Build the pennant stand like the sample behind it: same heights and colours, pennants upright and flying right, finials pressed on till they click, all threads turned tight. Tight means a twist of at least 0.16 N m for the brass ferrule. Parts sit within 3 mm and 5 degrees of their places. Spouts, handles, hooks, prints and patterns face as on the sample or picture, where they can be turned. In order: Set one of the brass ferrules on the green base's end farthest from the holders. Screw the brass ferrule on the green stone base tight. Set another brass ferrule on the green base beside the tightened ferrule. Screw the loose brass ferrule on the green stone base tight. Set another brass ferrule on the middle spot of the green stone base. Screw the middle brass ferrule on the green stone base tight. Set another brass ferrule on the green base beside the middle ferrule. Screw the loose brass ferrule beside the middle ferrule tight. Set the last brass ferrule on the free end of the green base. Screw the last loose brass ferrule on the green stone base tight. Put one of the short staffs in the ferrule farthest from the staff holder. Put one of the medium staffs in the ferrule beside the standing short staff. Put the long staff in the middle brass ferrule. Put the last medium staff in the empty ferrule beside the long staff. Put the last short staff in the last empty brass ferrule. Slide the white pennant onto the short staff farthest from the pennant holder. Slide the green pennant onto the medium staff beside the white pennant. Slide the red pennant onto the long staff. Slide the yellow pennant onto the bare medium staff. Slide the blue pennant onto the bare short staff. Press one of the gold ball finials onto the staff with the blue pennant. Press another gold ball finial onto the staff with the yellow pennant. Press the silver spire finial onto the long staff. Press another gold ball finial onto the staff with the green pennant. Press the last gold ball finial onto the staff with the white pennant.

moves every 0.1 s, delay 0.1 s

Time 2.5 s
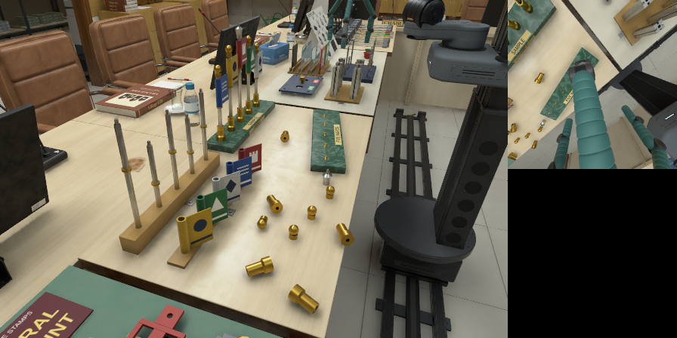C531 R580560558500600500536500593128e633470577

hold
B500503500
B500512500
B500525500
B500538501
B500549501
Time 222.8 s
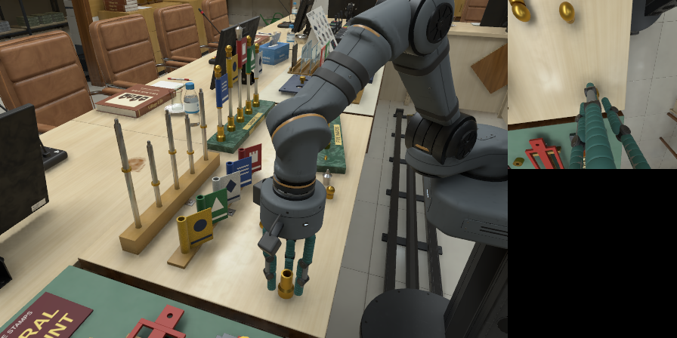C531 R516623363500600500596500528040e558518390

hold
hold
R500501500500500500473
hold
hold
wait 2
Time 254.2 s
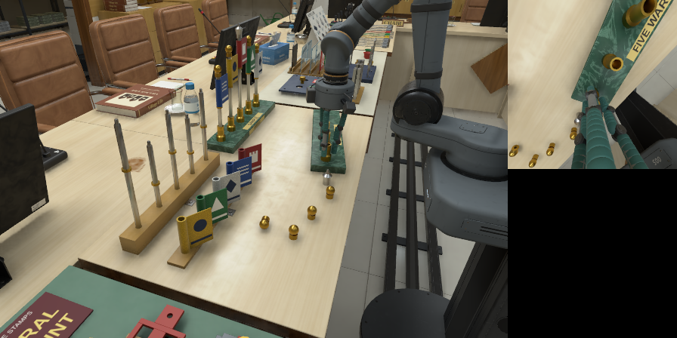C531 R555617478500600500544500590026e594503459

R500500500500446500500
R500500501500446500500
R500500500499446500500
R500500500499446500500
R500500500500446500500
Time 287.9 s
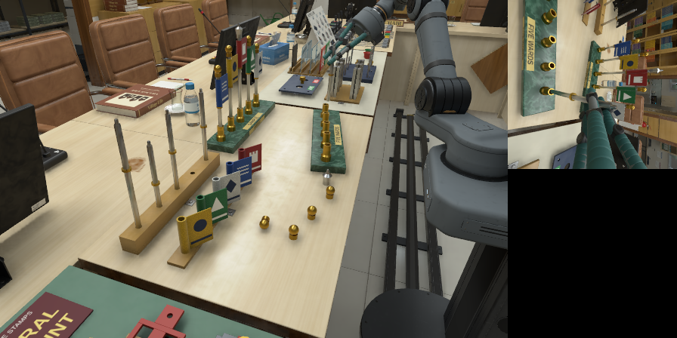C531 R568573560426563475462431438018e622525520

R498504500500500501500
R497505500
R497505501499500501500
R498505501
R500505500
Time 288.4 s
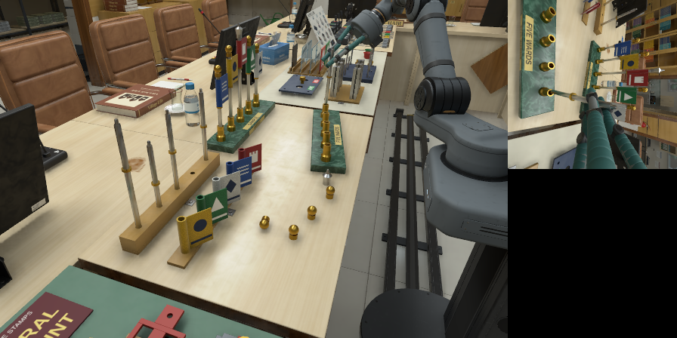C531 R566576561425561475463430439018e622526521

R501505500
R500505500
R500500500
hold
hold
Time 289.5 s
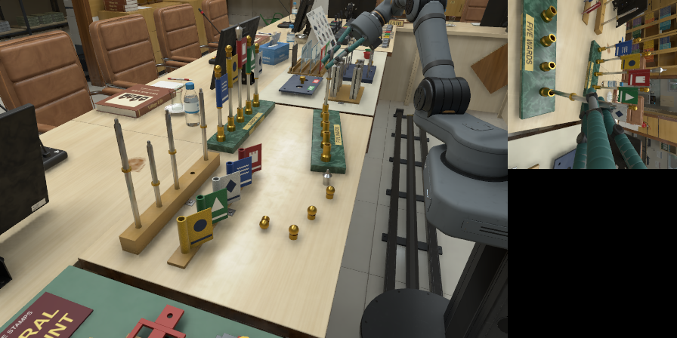C531 R567576561425561475463430439018e622526520

R501495500
R501496501
hold
R500499500
hold
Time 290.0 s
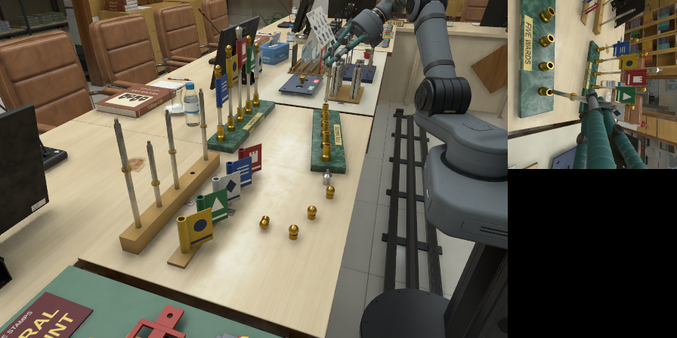C531 R567574561425561475464430439018e622526521

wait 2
R499501499
R498503499
R498504499
R499505499
R500506500
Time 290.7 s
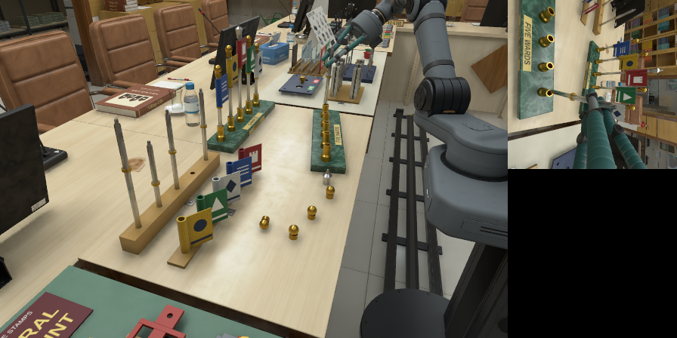C531 R566575560425561475464430439018e622526520

R500505500
R500505500
R500500500
hold
hold
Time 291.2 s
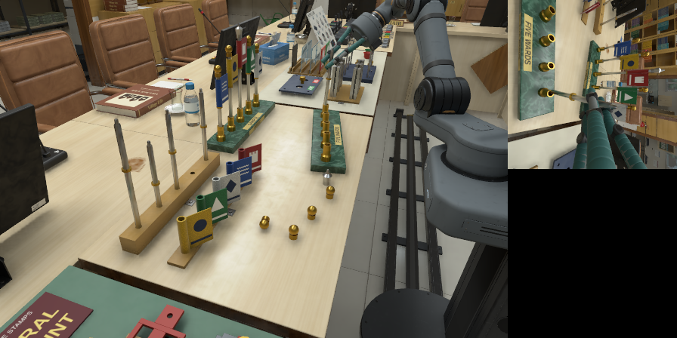C531 R566577560425561475464430439018e622526520

hold
hold
hold
R500498500
R500496500
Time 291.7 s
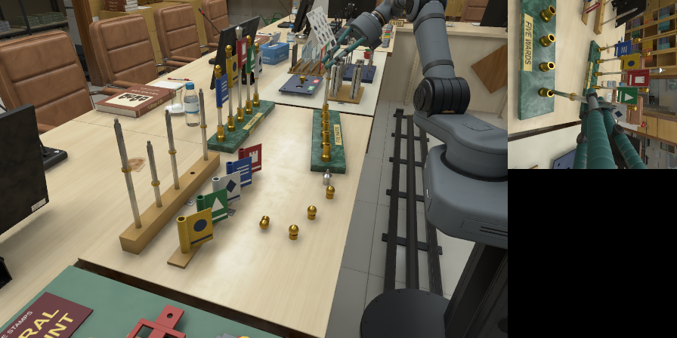C531 R566577560425561475464430439018e622526520

R501494500
R501494500
R501496500
R500498500
R500499500
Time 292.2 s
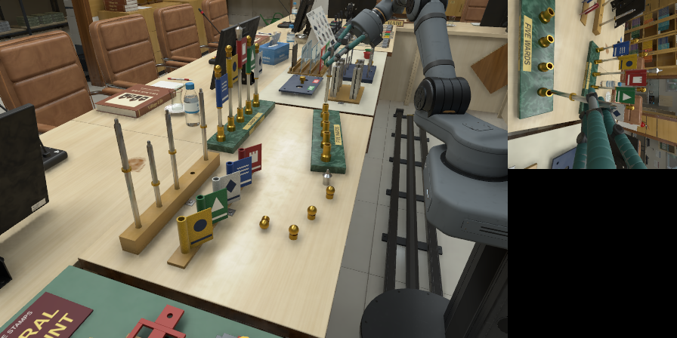C531 R567574560425561475464430439018e622526520

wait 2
R500501500
R500503501
R500505501
R500506500
R500506500
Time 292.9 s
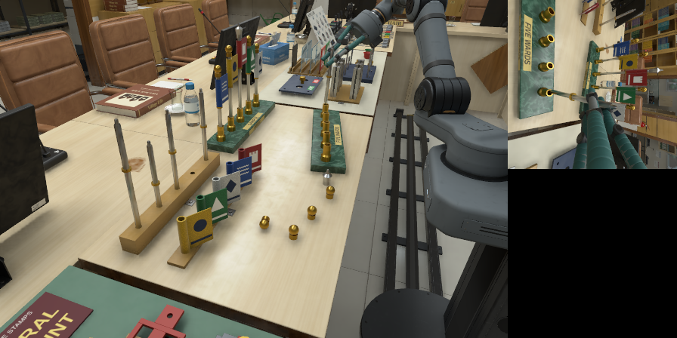C531 R567575561425561475464430439018e622526521

R500505500
R500505500
R500500500
hold
hold
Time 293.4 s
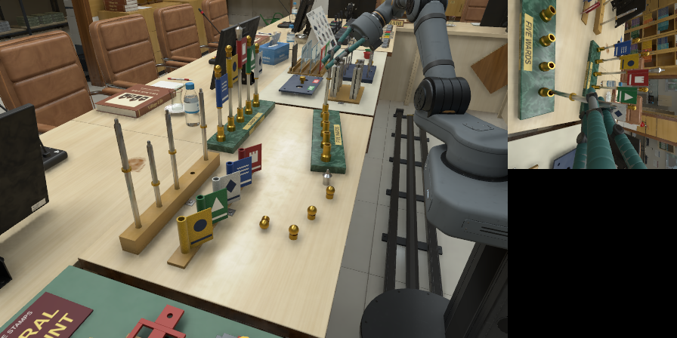C531 R567577561425561475464430439018e622527521

hold
hold
hold
R500498500
R500495500
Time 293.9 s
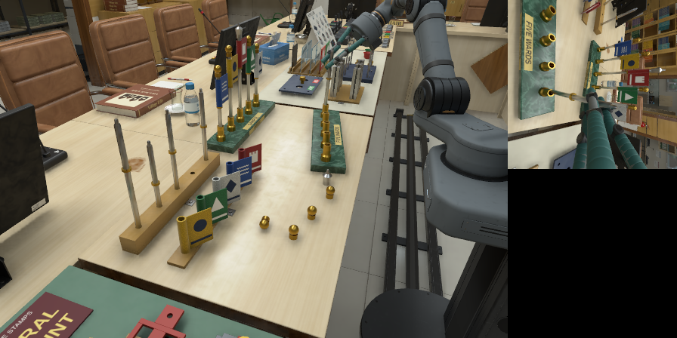C531 R567577561425561475464430439018e622526520

R500494500
R501494500
R501496500
R500497499
hold
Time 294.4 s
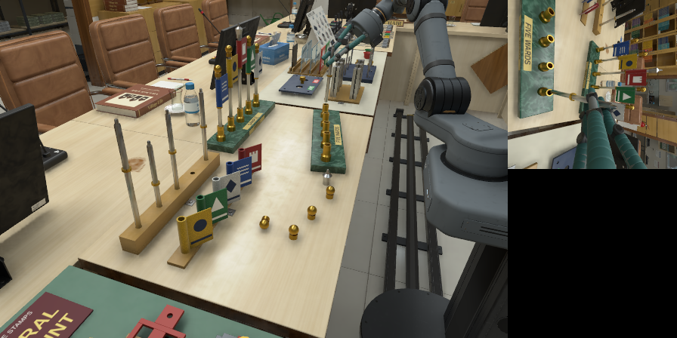C531 R567574561425561475464430439018e622526520

hold
R500500500500500499500
hold
R500500500
hold
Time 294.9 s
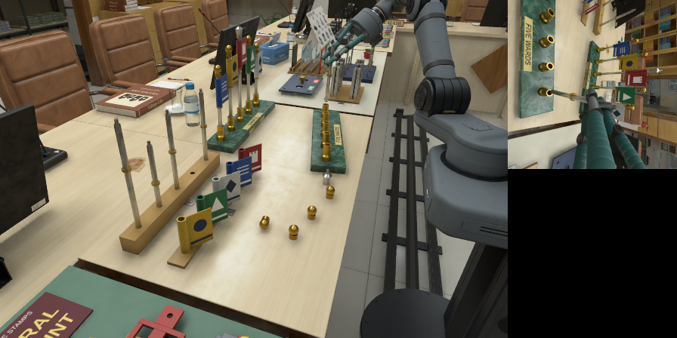C531 R567574560425562475463430439018e622526520

R501502501
R501503500501500500500
R501504500
R500504500501500500500
R500505500
R500505500
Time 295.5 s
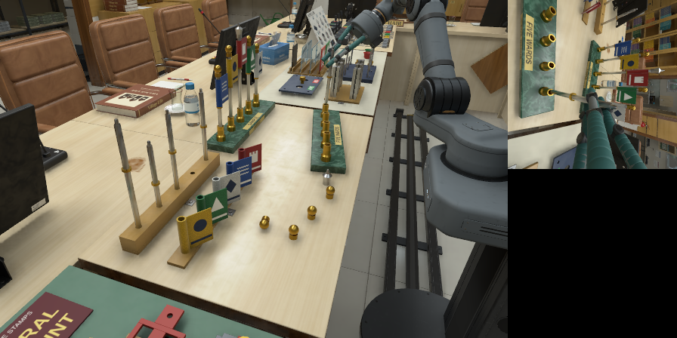C531 R567576561425562476463431438018e622526520

R500505500
R500505500
R500505500
R500505499
R500505499
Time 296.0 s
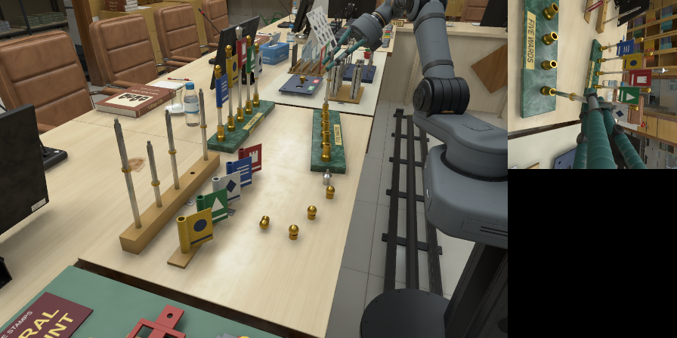C531 R567578561425562476463431437018e622526520

R500506499
R500506499
R500505499
R500505500
R500506500
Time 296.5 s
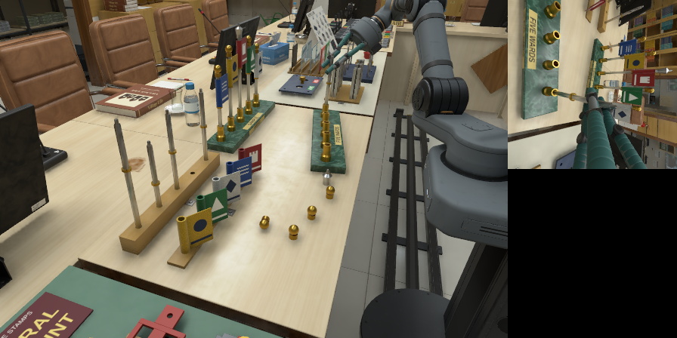C531 R567581560425562476463431437018e621526520

R500505500
R500505499
R500505499
R500505500
R500500500500500500500
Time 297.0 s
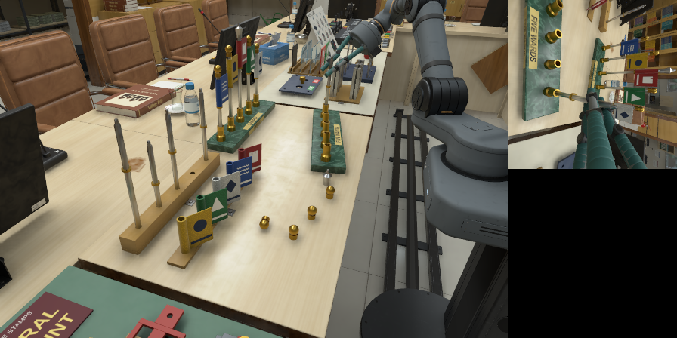C531 R567584560425562476463431437018e621527520

hold
hold
hold
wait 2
R500500500500500499519
hold
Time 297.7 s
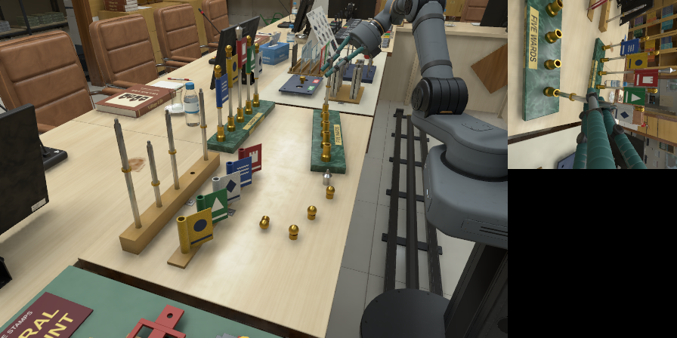C531 R567584560425562477463431437018e621527520

hold
hold
hold
hold
hold
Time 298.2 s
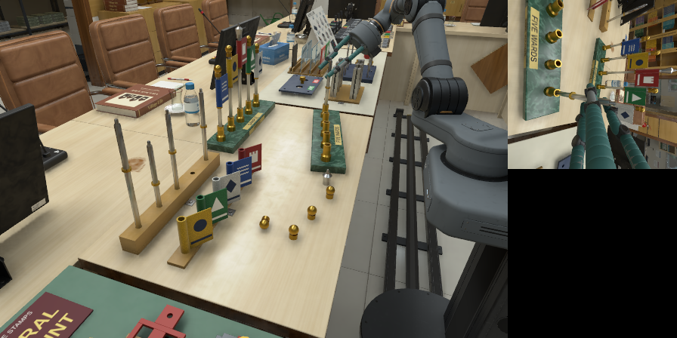C531 R567584560425562476463432437038e621527520

hold
hold
hold
hold
R507494502
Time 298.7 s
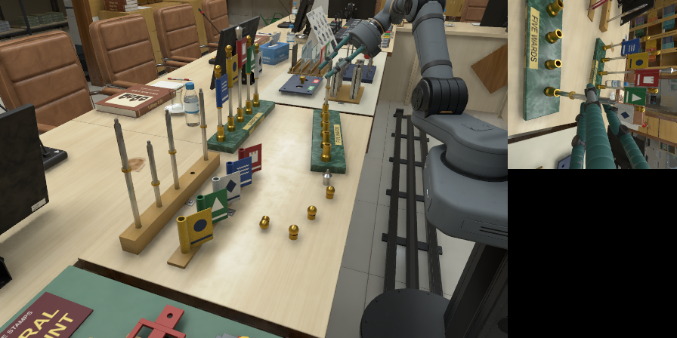C531 R567584560425562476463432437038e621527520

R515487504500500500504
R526479506
R532473504
R534470493
R531471480
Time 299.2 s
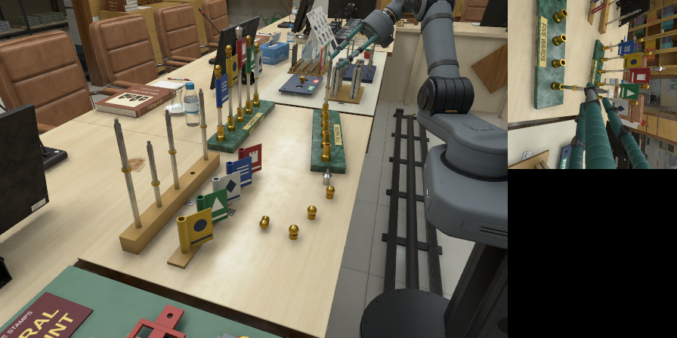C531 R578574562426563477462432437042e628526521

R518476471
R501483469
R480493469
R465500468499498499500
R457503467
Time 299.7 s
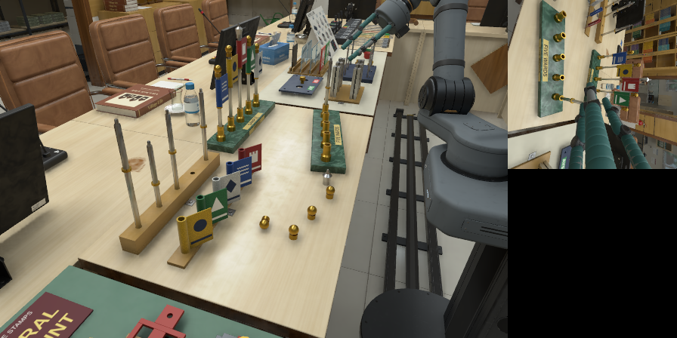C531 R578565545425562477463432437042e626513504

R455504468
R456504469
R456503469500499499500
R456503469
R456504469
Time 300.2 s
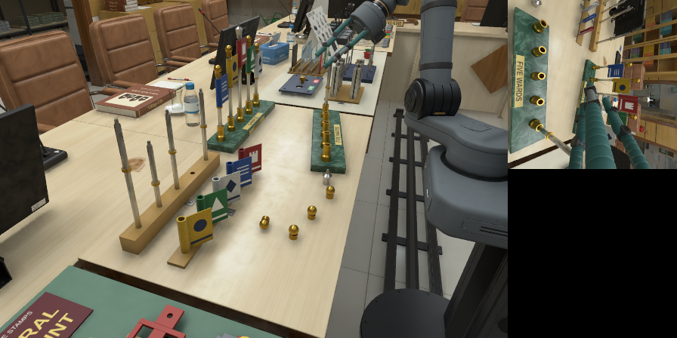C531 R554567529426563476463432437042e611508489

R456504469
R457503470
R456503469501499500500
R456503469
R456504469
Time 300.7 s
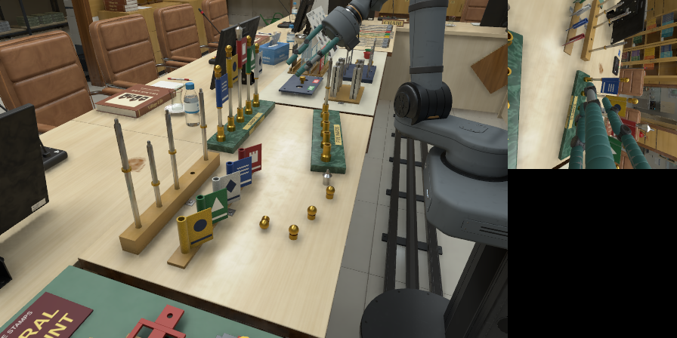C531 R532569514427563475463433436042e601506479

R457504469
R457503470500500499500
R456503470501500499500
R456503469
R456503469
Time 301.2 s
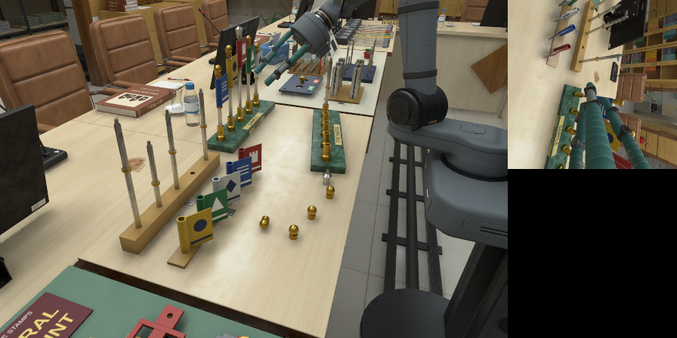C531 R506571496428564475463433436042e587506466

R456503470
R456504470
R457503471
R461503472501499500500
R469502479
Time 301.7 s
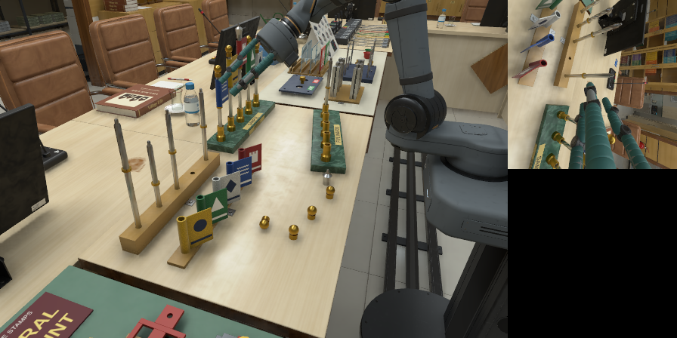C531 R483573480428565475463434435042e576508459

R478501486
R489500493
R496500497
hold
hold
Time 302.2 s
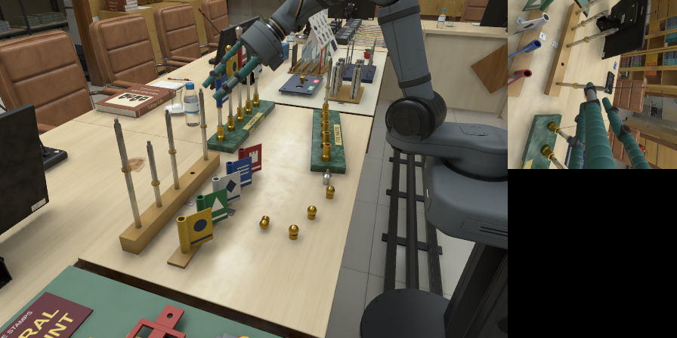C531 R477573476428565475463434435042e572508457

hold
R496503498
R492507496
R485512493500500501500
R481516492
R482516492
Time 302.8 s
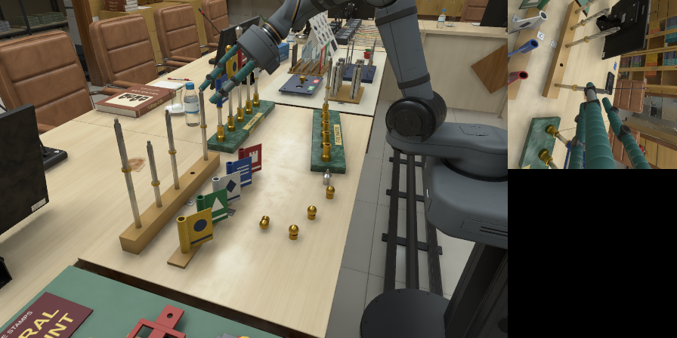C531 R472577474428564475464433435042e568510457

R485514494
R489510496
R492506497
R496503499
hold
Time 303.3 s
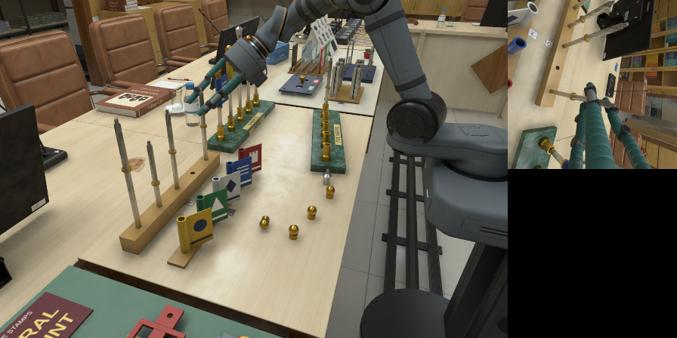C531 R466583471428564475464433435042e563513458

hold
R500500500500500500473
hold
hold
hold
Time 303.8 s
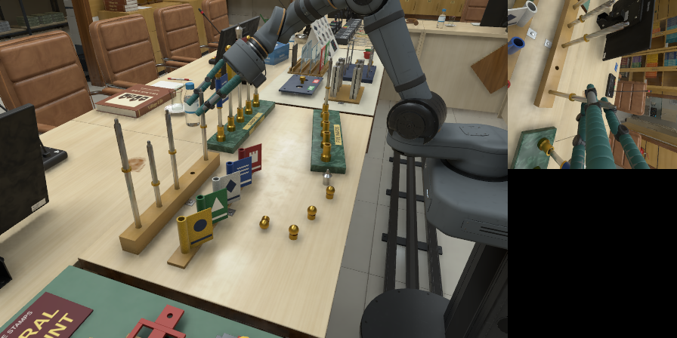C531 R466583471427564475464433435030e563513458

hold
hold
hold
R500500500500500500494
hold
hold
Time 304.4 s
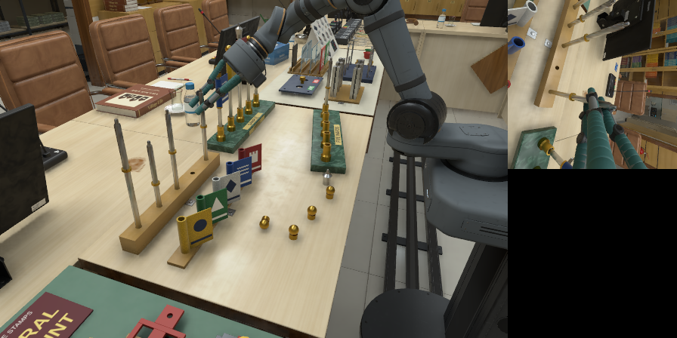C531 R466583471428564475464434435019e563513458

hold
hold
R500490500
R500478500
R501463500
R504456503
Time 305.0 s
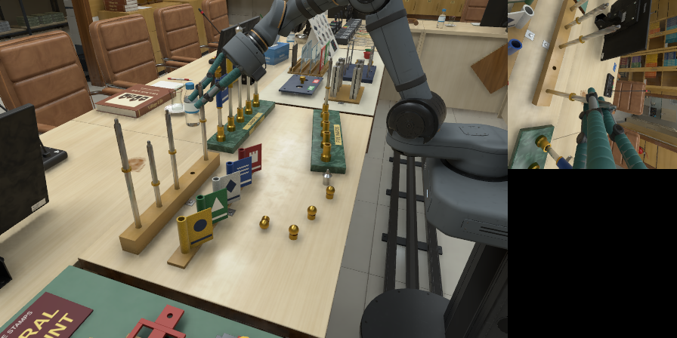C531 R466577471428564475464434435019e564512457

R517465512
R531481523499498500500
R542491530499497501500
R546495533499497500500
R547497533500497500500
